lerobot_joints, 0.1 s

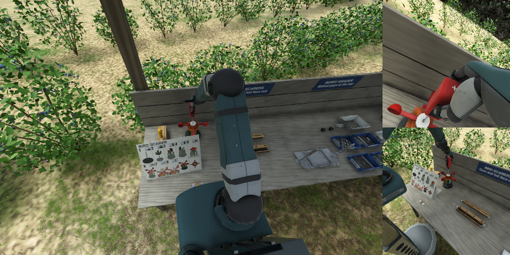R joints -1 45 96 -1 19, 706 34 356, 7 20 -98, 97 -24 2, 37, tips 12 20 124, 20 71 125, 3 73 125. Torso joints 907. Base. Camera 12 159 1051, 59 -10 -80, -17 -98 0
{"j1.pos": -0.8, "j2.pos": 44.8, "j3.pos": 96.1, "j4.pos": -0.8, "j5.pos": 18.8, "grip.pos": 38, "thumb_x.pos": 12.0, "thumb_y.pos": 20.2, "thumb_z.pos": 123.6, "index_x.pos": 20.5, "index_y.pos": 70.6, "index_z.pos": 125.3, "middle_x.pos": 3.5, "middle_y.pos": 73.2, "middle_z.pos": 125.3, "t1.pos": 906.9, "forward.pos": 0.0, "left.pos": 0.0, "turn_left.pos": 0.0}

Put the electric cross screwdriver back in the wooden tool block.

{"j1.pos": -1.0, "j2.pos": 44.7, "j3.pos": 95.8, "j4.pos": -0.5, "j5.pos": 11.1, "grip.pos": 23, "thumb_x.pos": 23.0, "thumb_y.pos": 36.2, "thumb_z.pos": 121.6, "index_x.pos": 19.9, "index_y.pos": 60.2, "index_z.pos": 123.3, "middle_x.pos": 2.9, "middle_y.pos": 64.5, "middle_z.pos": 123.3, "t1.pos": 906.8, "forward.pos": 0.0, "left.pos": 0.0, "turn_left.pos": 0.0}
